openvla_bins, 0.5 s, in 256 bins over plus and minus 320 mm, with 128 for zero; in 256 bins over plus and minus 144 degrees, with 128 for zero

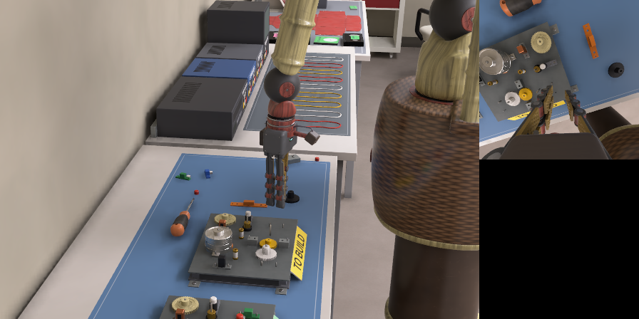R 94 87 1645, 0 92 40, 44 -35 82, 27. Base. Camera 847, 0 -91 -41

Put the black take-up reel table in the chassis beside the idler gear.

140 110 174 128 140 134 52 128 128 128
